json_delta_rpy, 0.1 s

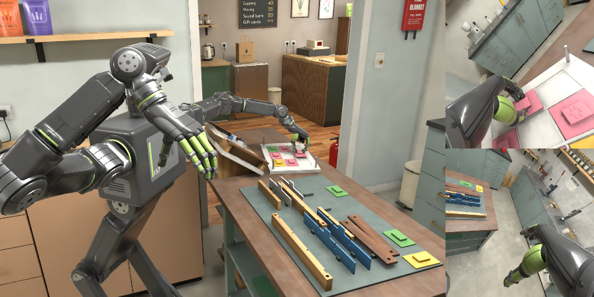R 360 -297 397, 0 0 -100, 100 0 0, 96, tips 15 -12 123, 21 106 124, 4 106 125, -13 107 122, -28 104 102. L 379 754 44, 0 0 -100, -90 -43 0, 21, tips 15 -27 124, 24 -64 125, 6 -64 125, -10 -43 56, -22 -42 51. Base. Camera 700 -860 687, -39 85 -36, 91 41 -3

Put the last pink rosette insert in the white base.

{"left": {"position": {"x": 0.3, "y": 0.1, "z": -2.3}, "rotation": {"roll": 0.2, "pitch": -0.1, "yaw": -0.2}, "grip": 0.07}}
